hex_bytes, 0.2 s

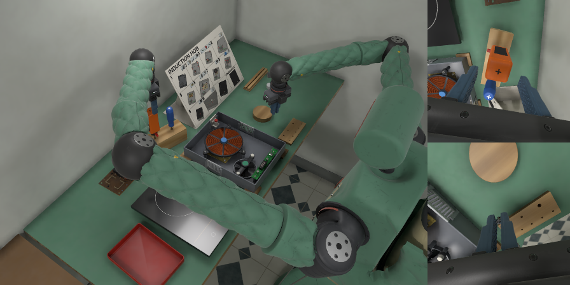R 268 1177 1225, 0 100 0, 85 0 52, 8. L -241 1037 1104, 0 100 0, -61 0 79, 64. Base. Camera 1289, 0 75 66, 100 0 0

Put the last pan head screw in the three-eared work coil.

8F458678580B7F5A57FFF7FE7FB7FC8008008006AF800800800
